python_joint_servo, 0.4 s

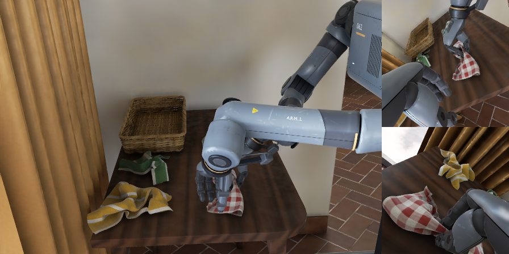R joints 35 9 -66 87 -1 -80 76, 525 97 32, 1 0 -100, 100 -1 1, 0, tips 16 31 124, 24 48 124, 6 48 125, -13 48 121. L joints 38 64 -35 84 106 -73 -65, 583 313 133, 1 0 -100, -17 98 0, 29, tips 17 -24 123, 26 -69 125, 6 -70 125, -15 -69 121. Torso joints 660. Base. Camera 646 1064 648, -1 -92 -40, -100 3 -4
right.servo_j([0.608, 0.162, -1.148, 1.512, -0.019, -1.398, 1.332])
right.gripper.move(0.000)
right.move_thumb(0.016, 0.031, 0.124)
right.move_index(0.024, 0.048, 0.124)
right.move_middle(0.006, 0.048, 0.125)
right.move_ring(-0.013, 0.048, 0.121)
left.servo_j([0.668, 1.124, -0.616, 1.466, 1.845, -1.280, -1.138])
left.gripper.move(0.029)
left.move_thumb(0.017, -0.024, 0.123)
left.move_index(0.026, -0.069, 0.125)
left.move_middle(0.006, -0.070, 0.125)
left.move_ring(-0.015, -0.069, 0.121)
torso.move(0.660)
base.move(0.000, 0.000, 0.000)

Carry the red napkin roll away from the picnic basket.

right.servo_j([0.604, 0.162, -1.150, 1.514, -0.021, -1.399, 1.333])
right.move_thumb(0.018, 0.050, 0.118)
right.move_index(0.023, 0.038, 0.120)
right.move_middle(0.006, 0.043, 0.123)
right.move_ring(-0.012, 0.047, 0.121)
left.gripper.move(0.030)
left.move_thumb(0.017, -0.024, 0.124)
left.move_index(0.025, -0.069, 0.125)
